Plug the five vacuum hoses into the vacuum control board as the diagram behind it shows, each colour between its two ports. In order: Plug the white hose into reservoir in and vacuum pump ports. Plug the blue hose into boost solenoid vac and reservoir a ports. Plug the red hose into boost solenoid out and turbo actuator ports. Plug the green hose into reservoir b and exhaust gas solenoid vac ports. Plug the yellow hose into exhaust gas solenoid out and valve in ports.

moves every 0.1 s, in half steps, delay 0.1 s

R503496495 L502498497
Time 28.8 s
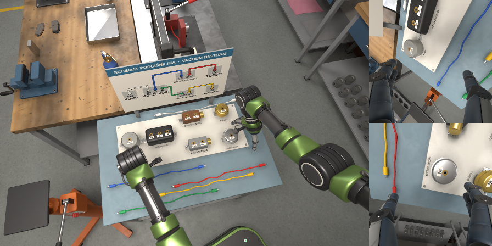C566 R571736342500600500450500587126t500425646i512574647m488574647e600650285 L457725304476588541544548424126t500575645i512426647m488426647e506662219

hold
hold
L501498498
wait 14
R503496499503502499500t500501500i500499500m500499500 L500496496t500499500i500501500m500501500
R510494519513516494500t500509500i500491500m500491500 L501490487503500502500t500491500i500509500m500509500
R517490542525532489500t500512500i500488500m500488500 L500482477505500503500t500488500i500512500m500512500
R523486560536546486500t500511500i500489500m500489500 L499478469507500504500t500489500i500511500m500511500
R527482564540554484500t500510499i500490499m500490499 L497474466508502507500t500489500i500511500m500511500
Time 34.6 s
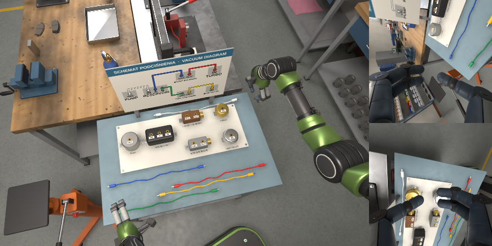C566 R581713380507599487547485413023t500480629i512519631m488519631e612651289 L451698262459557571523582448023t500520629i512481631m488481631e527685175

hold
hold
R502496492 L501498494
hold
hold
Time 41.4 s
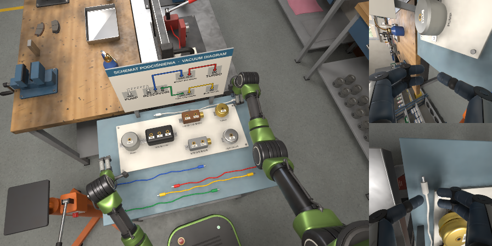C566 R570762403505599486529485406023t500480629i512519631m488519631e581697308 L418746311474557578512582444023t500520629i512481631m488481631e475733211

R503526511
R501518505
L499498497
R501504498
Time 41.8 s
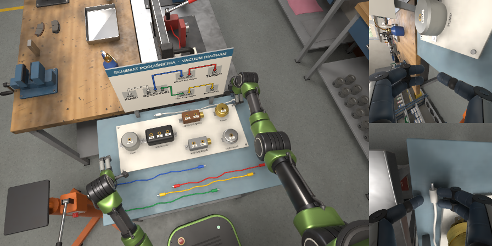C566 R571767406504599486530485406023t500480629i512519631m488519631e581690313 L418746312474557578512582444023t500520629i512481631m488481631e475733211

hold
hold
Rt500499501
hold
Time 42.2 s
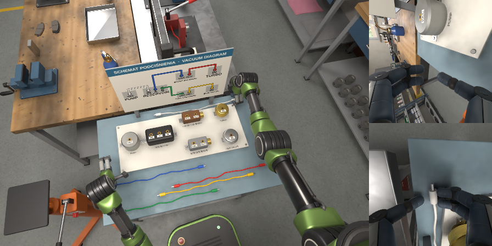C566 R571768406504599486530486406022t500480629i512519631m488519631e581689314 L418746311474557578512582444023t500520629i512481631m488481631e475733211

Rt500504501i500495500m500495500
R500502496
Rt500504501i500495500m500495500
R500502496t500504501i500495500m500495500
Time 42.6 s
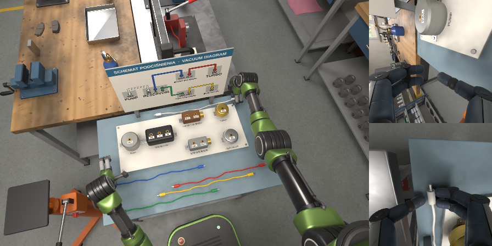C566 R571768407504599486530486406014t500484629i512515631m488515631e581689314 L418746311474557578512582444023t500520629i512481631m488481631e475733211

Rt500504501i500495500m500495500
Rt500500501i500498500m500499500
R501502494t500508494i500494496m500494496
Rt500517486i500487491m500487491
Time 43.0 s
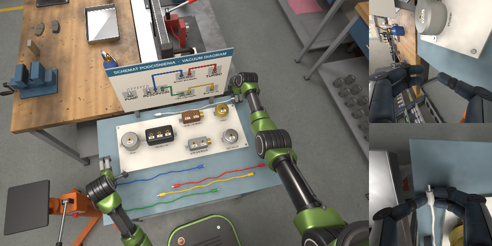C566 R571768407504599487530486406010t500486630i512513631m488513631e581688314 L418746311474557578512582444023t500520629i512481631m488481631e475733211

Rt500522481i500482488m500482488
Rt500520484
Rt500517488i500482489m500482489
hold
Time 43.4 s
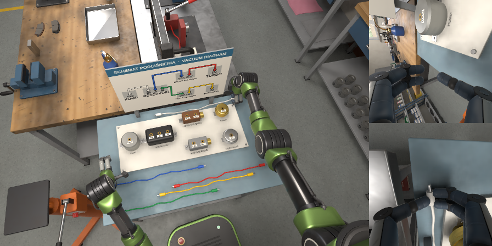C566 R571768407504599486530486406005t500491625i512512630m488512629e581688314 L418746311474557578512582444023t500520629i512481631m488481631e475733211

R500496496
R500480496506500497500t500517489
R502460497515500495500
R503434495527500493500
R505416491538500490500
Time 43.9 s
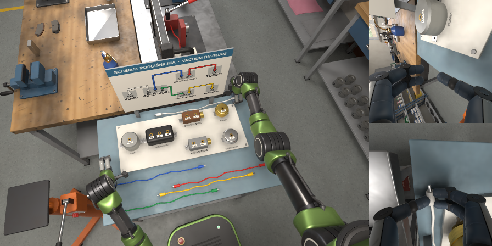C566 R571766407505599489530488405004t500491625i512512630m488512630e581692311 L418746312474557578512582444023t500520629i512481631m488481631e475733211

R506406490548500489500
R509402489557500485500i500481487m500481487
R512406491561498482500
R515410490565496480500
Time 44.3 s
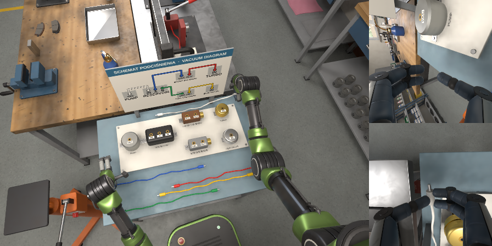C566 R572753407511599513530509405004t500491626i512512630m488512630e581709297 L418746311474557578512582444023t500520629i512481631m488481631e475733211

R517416491566492478500
R518420492564488477500
R520422493563482474500
R522424494562480473500t500516490
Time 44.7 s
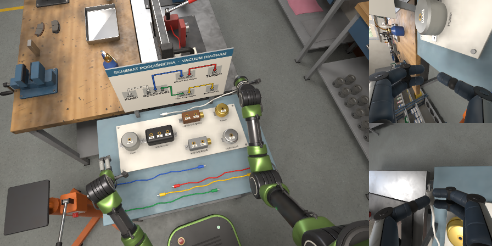C566 R575739406521586547536538415004t500491626i512512630m488512630e582720282 L418746311474557578512582444023t500520629i512481631m488481631e475733212

R523422492561476471500
R523418492557474469500
R521414491555472465500
R521410491550470462500
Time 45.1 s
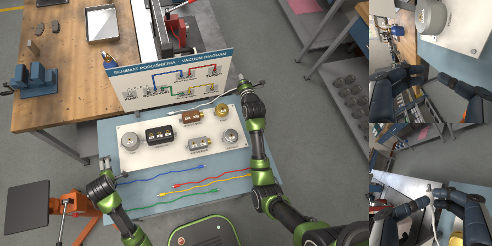C566 R578726406524562574553555436004t500490626i512512630m488512630e584726271 L418746311474557578512582444023t500520629i512481631m488481631e475733212

R523410492546468460500
R523408492545466459500
R522404494543464458500
R518402492539462456500
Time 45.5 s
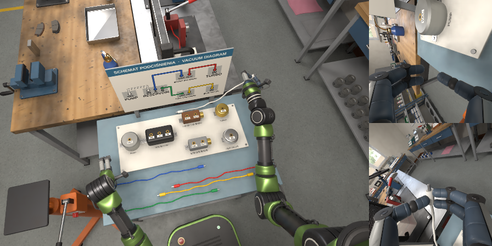C566 R581712405520536591574555462004t500490626i512512630m488512630e587728266 L418746311474557578512582444023t500520629i512481631m488481631e475733212

R516400493538460455500
R516400493534460453500i500481486m500481486
R513422494527468462500
R508450493
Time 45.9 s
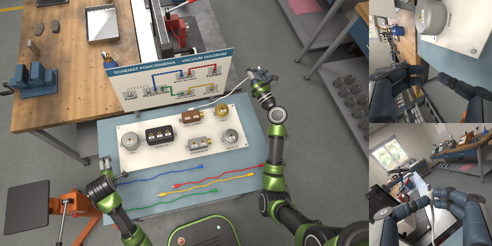C566 R584696405506513599591539489004t500490626i512512630m488512630e591728268 L418746311474557578512582444023t500520629i512481631m488481631e475733212

hold
Rt500516491i500481485
R499496497
hold
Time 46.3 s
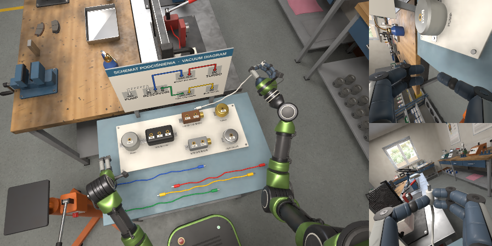C566 R584690404498506600595530500004t500490626i512512630m488512630e593727270 L418746312474557578512582444023t500520629i512481631m488481631e475733212

hold
hold
R500500500
hold
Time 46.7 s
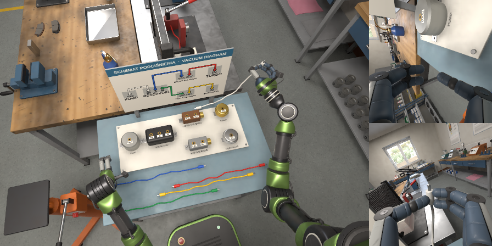C566 R584690404498506600595530500005t500490627i512512630m488512630e593727270 L418746311474557578512582444023t500520629i512481631m488481631e475733212

hold
R500498500m500481485
hold
hold
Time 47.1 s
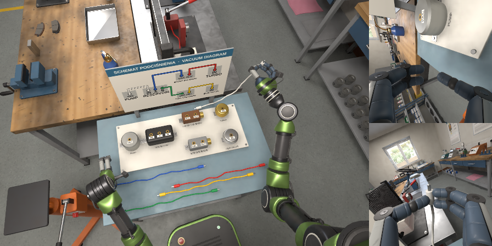C566 R584690405498506600595530500005t500490627i512512630m488512630e593727270 L418746311474557578512582444023t500520629i512481631m488481631e475733212

Rt500515492
L501498498
R499490497e501490503 L501490498e499490502
R499476497e501476503 L501476498e499478502
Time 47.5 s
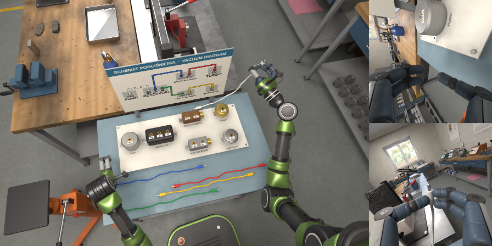C566 R584690405498507600595530500005t500490627i512512630m488512630e593726270 L418746311474557578512582444023t500520629i512481631m488481631e475733212

R499458497e501460503 L499460497e499460502
R500444496e501448503 L499444497e498450503
R500430496e500442507 L499432497e497444505
R500432496i500480484m500480484e501442505 L499432497e497442505
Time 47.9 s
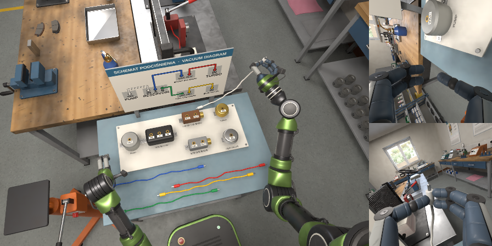C566 R584684405498506600595530500005t500490627i512512630m488512630e593722270 L418739311474557578512582444023t500520629i512481631m488481631e475728212

R501436498e501442505 L501438498e498444503
R501442498e501444503 L501442498e498444503
R501442498e501444503 L501444498e499444502
R499442497e501444503 L499444497e499444502
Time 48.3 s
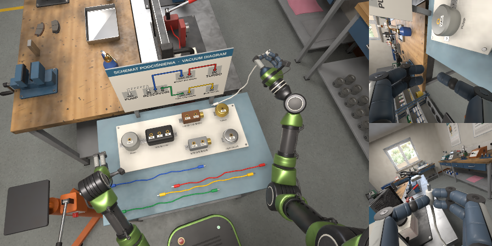C566 R584674405498507600595530500005t500490627i512512630m488512630e593712271 L418729311474557578512582444023t500520629i512481631m488481631e475719212

R499442497e501444503 L499444497e499444502
R499444497e499444502 L499446497e499444502
R499444497e501444503 L501444498e499444502
R499446497e500444500 L501446498e499444502
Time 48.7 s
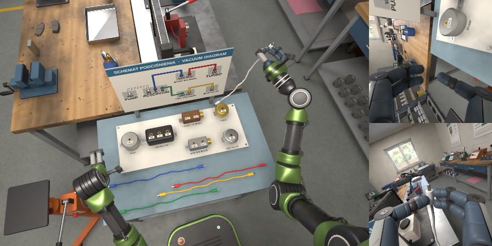C566 R584664405498507600595530500005t500490627i512512630m488512630e593704271 L418720311474557578512582444023t500520629i512481631m488481631e475710212

R499444497e501444503 L501444498e499444502
R502446497t500514493e500444500 L499446497e500444500
R502454497e499444497 L499456497e502444497
R502470497e499460497 L499470497e502460497
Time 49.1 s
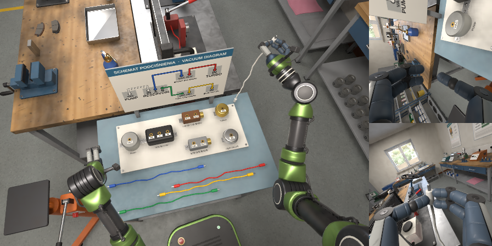C566 R584656405498507600595530500005t500490627i512511630m488512630e593695271 L418711312474557578512582444023t500520629i512481631m488481631e475701212

hold
R499494497
hold
hold
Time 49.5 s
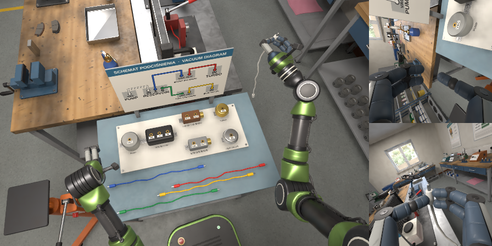C566 R584654405498507600595530500005t500490627i512511630m488511630e593690270 L418709311474557578512582444023t500520629i512481631m488481631e475696211

hold
hold
hold
hold
